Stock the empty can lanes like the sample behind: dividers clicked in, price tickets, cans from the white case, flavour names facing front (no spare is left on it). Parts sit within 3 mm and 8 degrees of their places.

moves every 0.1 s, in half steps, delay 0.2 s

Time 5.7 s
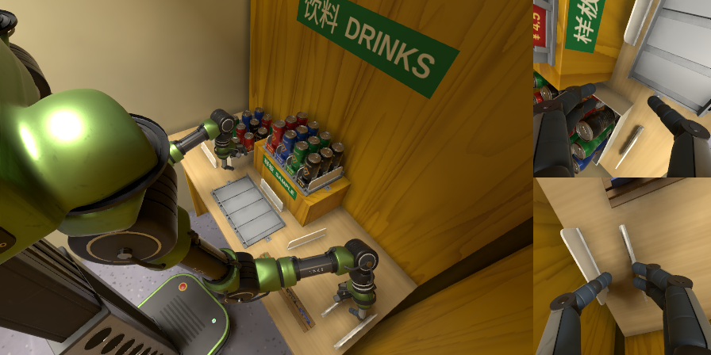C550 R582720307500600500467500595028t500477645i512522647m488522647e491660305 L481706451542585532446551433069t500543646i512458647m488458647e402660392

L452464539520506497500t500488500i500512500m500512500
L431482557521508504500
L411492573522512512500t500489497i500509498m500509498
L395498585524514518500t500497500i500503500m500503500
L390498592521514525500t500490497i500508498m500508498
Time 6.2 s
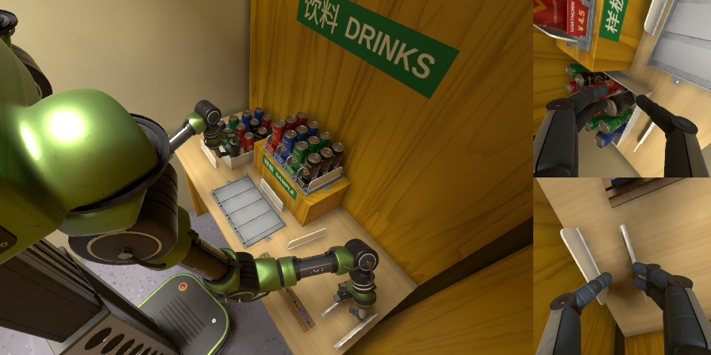C550 R582720307500600500467500594028t500477645i512522647m488522647e491660305 L473695459548577542447564444037t500527646i512474647m488474647e394663388

L392500590517514527500t500477490i500519494m500519494
L404502580511514527500t500496499i500504499m500504499
L420508565504512524500t500509503i500495502m500495502
L442522549498510521500t500514506
L461544533489506518500i500494502m500494502
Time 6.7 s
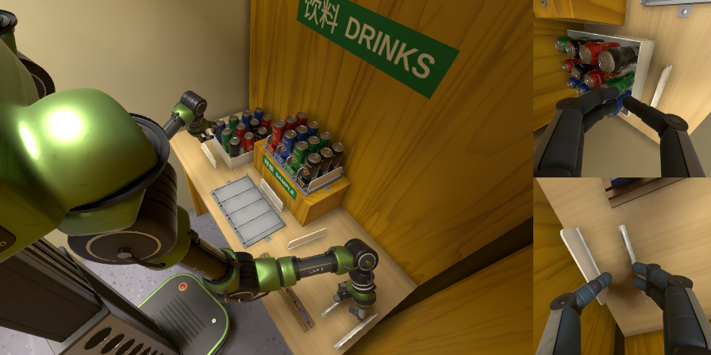C550 R581720307500600500467500594028t500477645i512522647m488522647e491660305 L451696477540579546431559459009t500512641i512486644m488486644e390663391

L479568518481502520500
L492588510471500521500
L499600504464498525500
L501600504460500525500
L501584504460500525500
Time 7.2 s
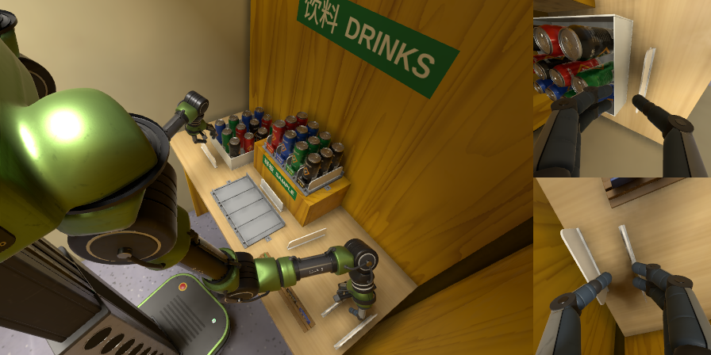C550 R581720307500600500467500594028t500477645i512522647m488522647e491660305 L444709483529589535422543455027t500523646i512478647m488478647e393660398

L498560502463500523500
L498536500471500517500
hold
L497504496
hold
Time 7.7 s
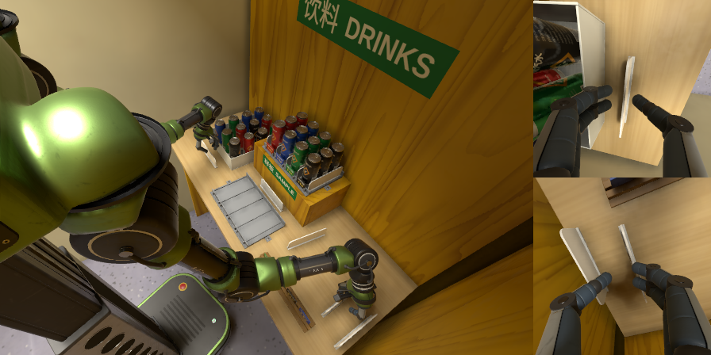C550 R582720307500600500467500594028t500477645i512522647m488522647e491660305 L444724484514599510417517447028t500523646i512478647m488478647e404650415

hold
hold
hold
hold
hold
hold
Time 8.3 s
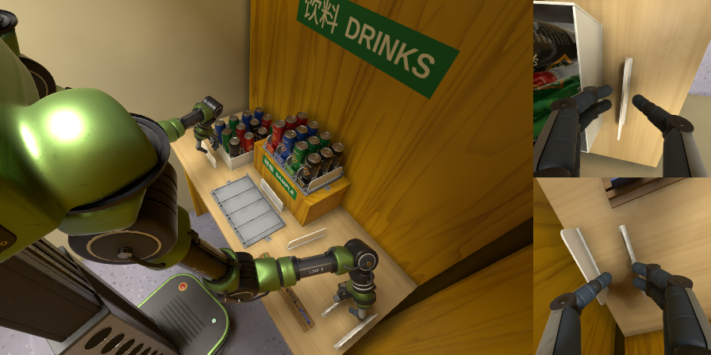C550 R581720307500600500467500595028t500477645i512522647m488522647e491660305 L444724483513599508417515447028t500523646i512478647m488478647e405648417

hold
hold
L496498499
hold
L496498499
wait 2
L486508515t500495500i500505500m500505500
L477518532500498500500
L471532546t500495500i500505500m500505500
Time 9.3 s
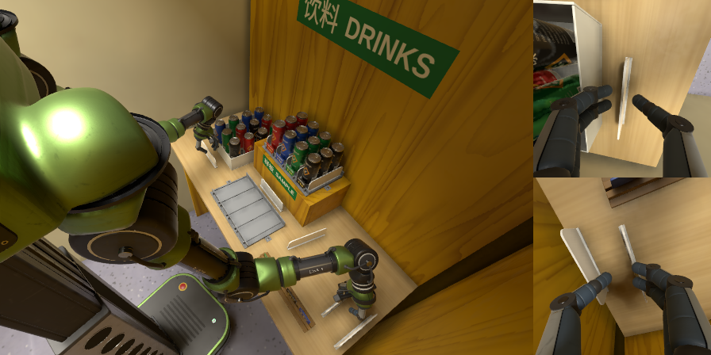C550 R581720307500600500467500594028t500477645i512522647m488522647e491660305 L444724483513599508417515447028t500523646i512478647m488478647e405648417

L471540546t500495500i500505500m500505500
L477542532t500495500i500505500m500505500
L485538519t500495500i500505500m500505500
L493526505t500495500i500505500m500505500
Lt500495500i500505500m500505500
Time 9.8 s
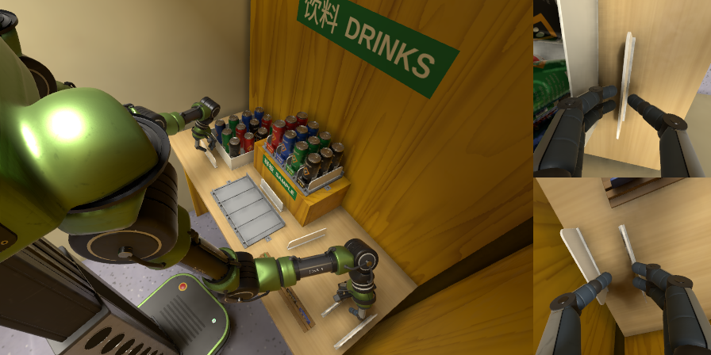C550 R581720307500600500467500594028t500477645i512522647m488522647e491660305 L440731491513599508417515446013t500515646i512485647m488485647e407641426

Lt500495500i500505500m500505500
Lt500495500i500505500m500505500
Lt500498499i500501499m500501499
Lt500483490i500513493m500513493
Lt500469478i500525485m500525485
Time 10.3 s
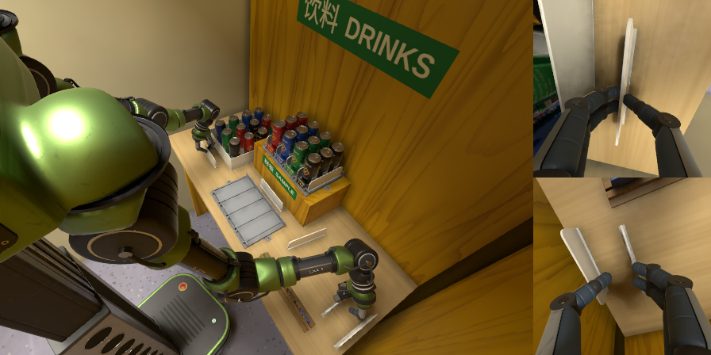C550 R581720307500600500467500594028t500477645i512522647m488522647e491660305 L439734492513599508417515446001t500509646i512491647m488491647e408637430

Lt500462469i500533479m500533479
Lt500464471
Lt500465472
hold
hold
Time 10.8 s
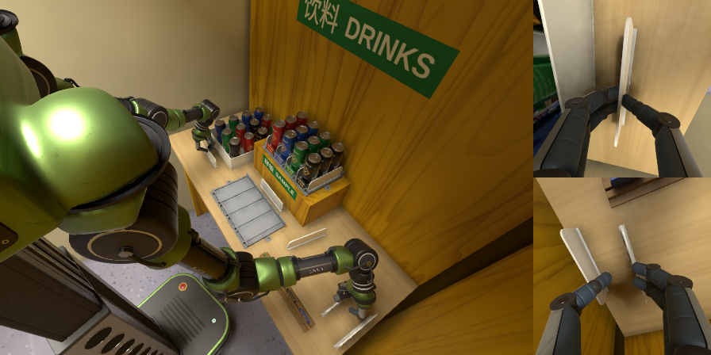C550 R581720307500600500467500594028t500477645i512522647m488522647e491660305 L439735492513599508417515446000t500506643i512492646m488492646e408637430

hold
L497472496500506500500
L495448493500514502500
L490436477500524502500
L484440458501536504500
L481454438499546504500
L476466423499556504500
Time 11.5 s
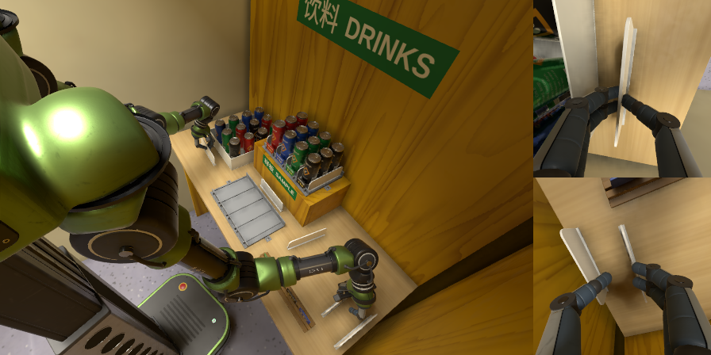C550 R581720307500600500467500594028t500477645i512522647m488522647e491660305 L439728491513599507413515452000t500506643i512492646m488492646e406643424

L470480402498564502500
L469488384498568502500
L480494378496570503500
L502496382496572503500
L532498395498574500500t500466474i500533479m500533479
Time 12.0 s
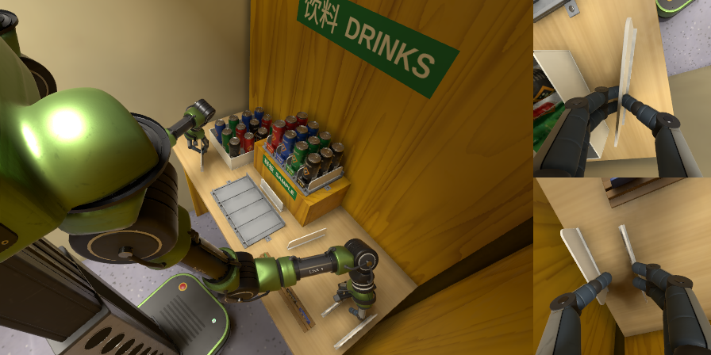C550 R581720307500600500467500595028t500477645i512522647m488522647e491660305 L434721474512599502401512490000t500506643i512492646m488492646e396658403

L561498408498576498500
L594498424497580496500
L619498438495582495500
L630498455495576495500
L627498470497566492500
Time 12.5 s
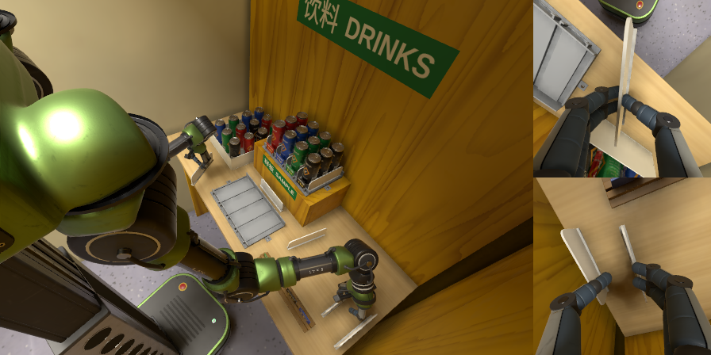C550 R581720307500600500467500595028t500477645i512522647m488522647e491660305 L442721452510599494411512544000t500506644i512492646m488492646e391664387

L610496481497552492500
L589498488497542494500
L559508492499528496500
L535518494499516496500
L514518498
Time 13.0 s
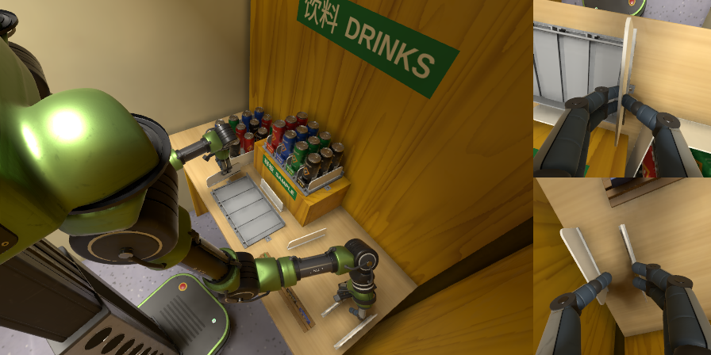C550 R582720307500600500467500594028t500477645i512522647m488522647e491660305 L468721445509599486441516579000t500506644i512492646m488492646e402660389

hold
hold
hold
hold
hold
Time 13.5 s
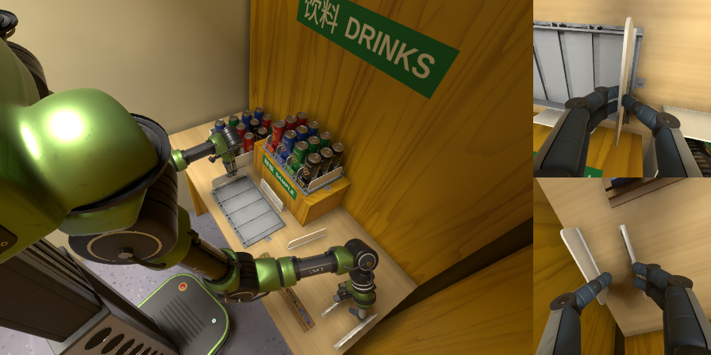C550 R582720307500600500467500594028t500477645i512522647m488522647e491660305 L473724445510598485447518583000t500506644i512492646m488492646e405659390

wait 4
L496504501
L496512503
L497522505502500502500
L498530502
L498536502
L500536500
L498532500
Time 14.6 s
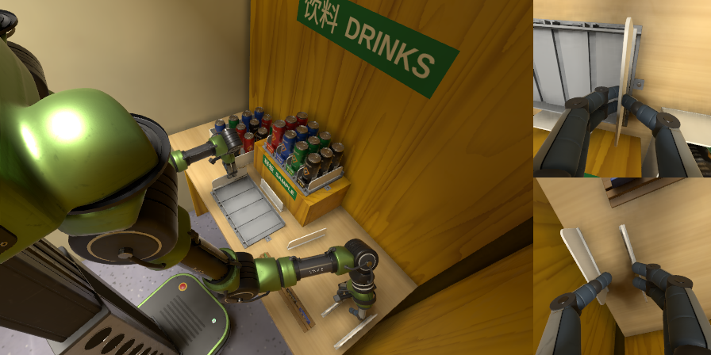C550 R582720307500600500467500594028t500477645i512522647m488522647e491660305 L472727445509599486447517583000t500506644i512492646m488492646e405659391

L498528500t500466475i500533478m500533478
L496520499500502498500
L496518499
Lt500465472i500532481m500532480
hold
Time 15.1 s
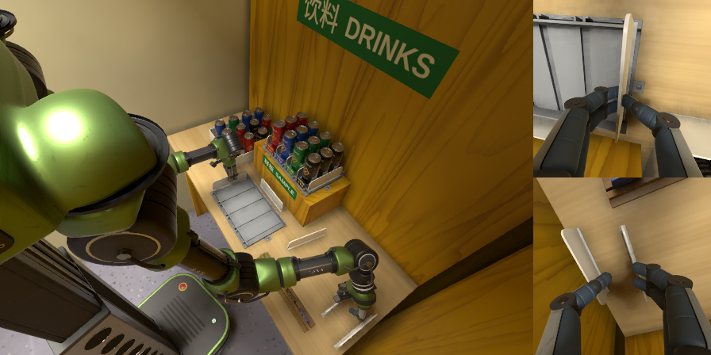C550 R581720306500600500467500595028t500477645i512522647m488522647e491660305 L473732445509599486447516583000t500506643i512492645m488492646e407658392

hold
hold
L496506499
L496496499
L496486499
L496476499
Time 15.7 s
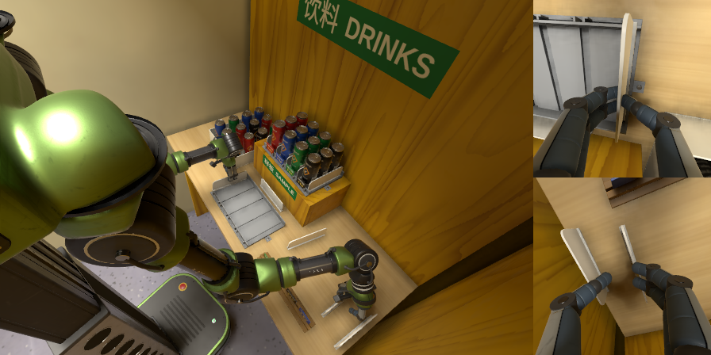C550 R581720307500600500467500594028t500477645i512522647m488522647e491660305 L473732446509599486447517583000t500505643i512492645m488492646e407658392

L496476499
L495484497
hold
hold
hold
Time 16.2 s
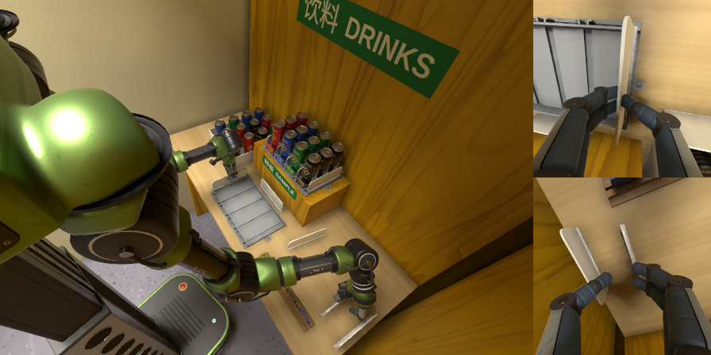C550 R582720307500600500467500595028t500477645i512522647m488522647e491660305 L473729446509599486447517583000t500505643i512491646m488492646e405659391

hold
hold
hold
L496500501
hold
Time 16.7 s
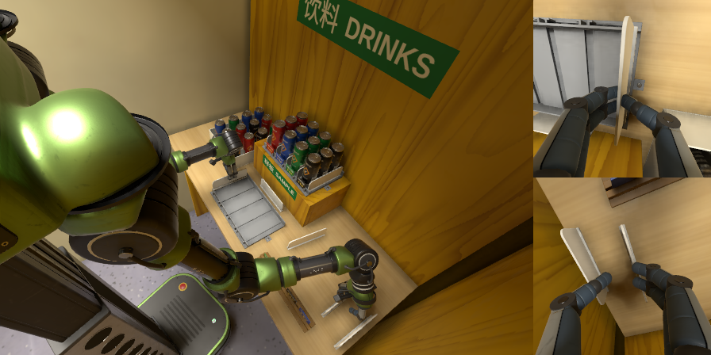C550 R582720307500600500467500594028t500477645i512522647m488522647e491660305 L473728445509599486447517583000t500505643i512491646m488492646e405659391

L498500502
hold
L498498500
hold
hold
L496490499500498500500
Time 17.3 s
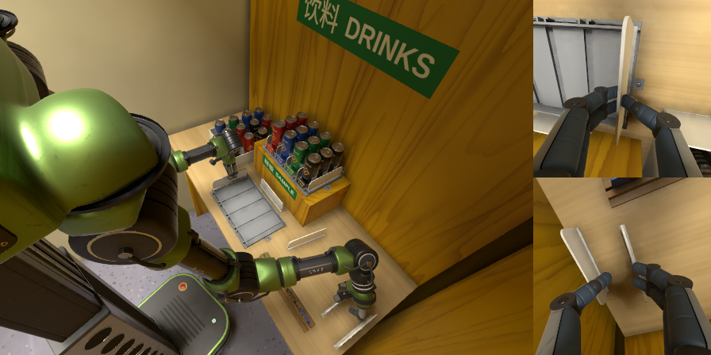C550 R582720307500600500467500594028t500477645i512522647m488522647e491660305 L473729446509599486447517583000t500505643i512491646m488492646e406659391

L495480497
L495470497
L495468497
L496476499
hold
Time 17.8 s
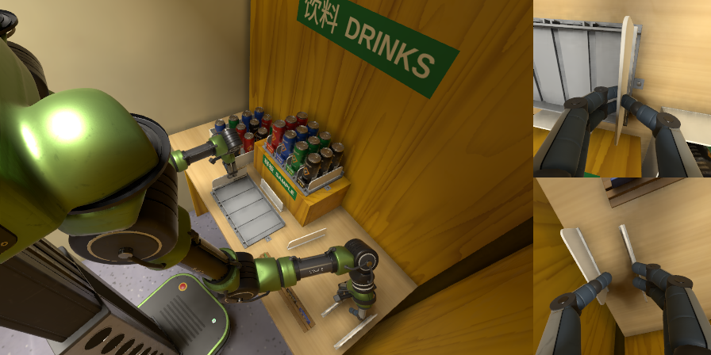C550 R582720307500600500467500594028t500477645i512522647m488522647e491660305 L473725445509599486447517583000t500505643i512491646m488492646e405659391

hold
L498498500
hold
hold
Li500533479
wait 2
L494508499495500497500
L491518497493500493500
L489526498
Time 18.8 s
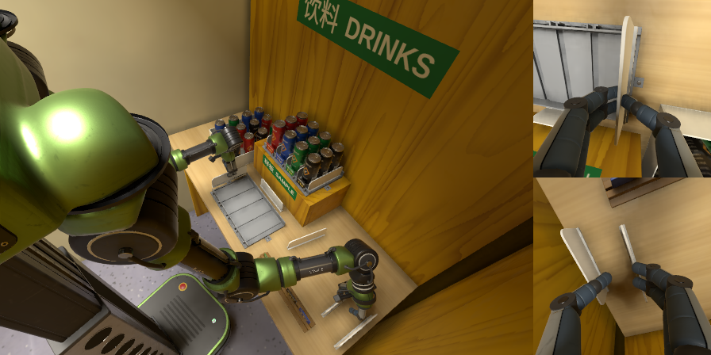C550 R582720307500600500467500594028t500477645i512522647m488522647e491660305 L472723445509599486447517583000t500505643i512491646m488492646e405659390

L492524499495500497500
hold
hold
L498500498
hold
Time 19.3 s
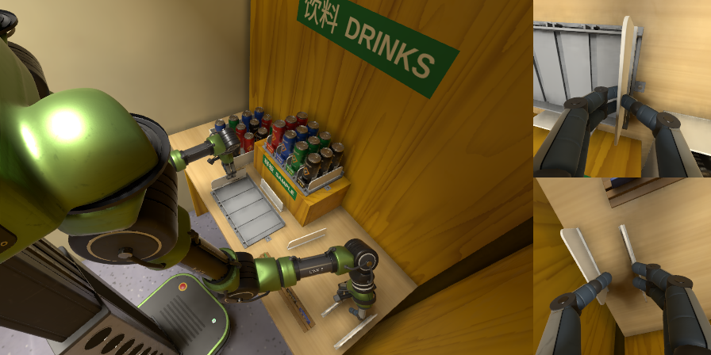C550 R581720307500600500467500594028t500477645i512522647m488522647e491660305 L472727445512598482447522582000t500505643i512491646m488492646e404659391

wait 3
L498500500500502500500
L498500502
L500498502
L500498502
L500498502
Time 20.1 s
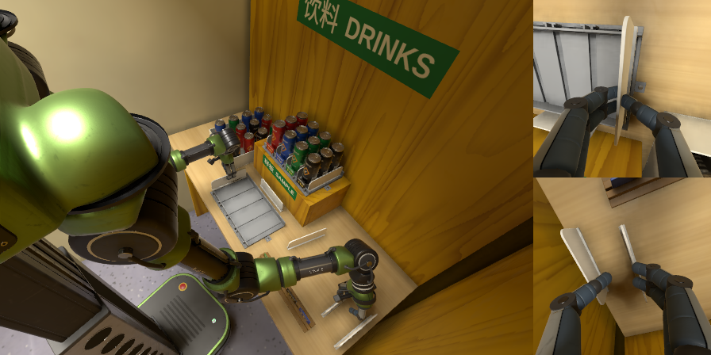C550 R582720307500600500467500594028t500477645i512522647m488522647e491660305 L472728445511598482448522583000t500505643i512491646m488492646e404659391

hold
L500498502
L500498502
L500498502
L500498502
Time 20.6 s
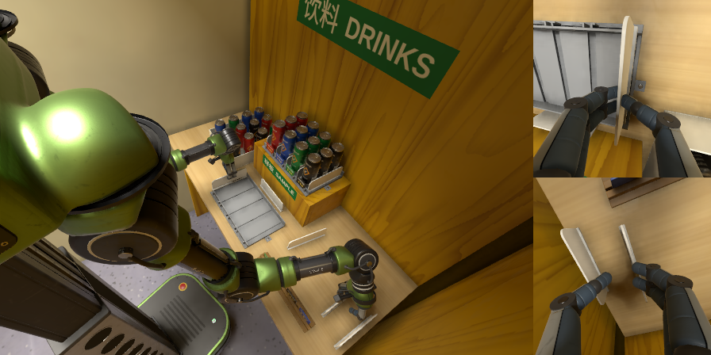C550 R582720307500600500467500594028t500477645i512522647m488522647e491660305 L472728445511598482448521583000t500505643i512491646m488492646e405659391

L500498502
L500498502
L500498502
L500498502
hold
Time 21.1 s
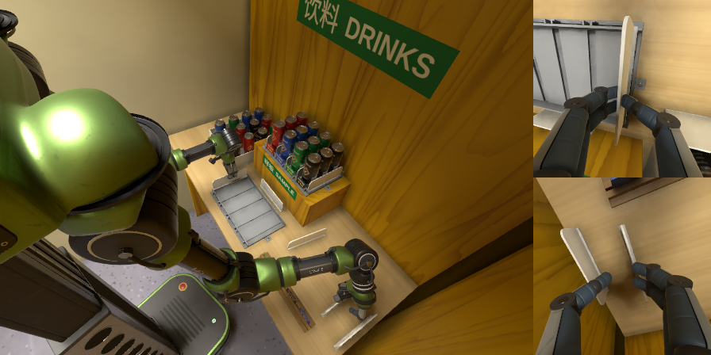C550 R582720307500600500467500594028t500477645i512522647m488522647e491660305 L473728446511598482448521583000t500505643i512491646m488492646e405659392

L500498500
L500498500
L500498502t500466473i500534478m500531481
L500500502
hold
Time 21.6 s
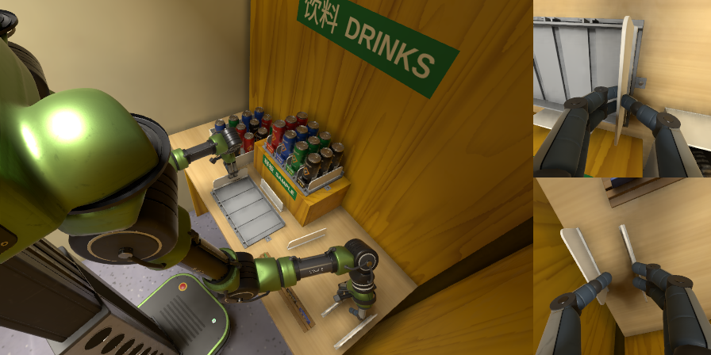C550 R582720307500600500467500594028t500477645i512522647m488522647e491660305 L474728446511598482448521583000t500505643i512491646m488492646e406658392

hold
hold
L496498499503500495500
L494502499505500493500
L494514499
L496526499
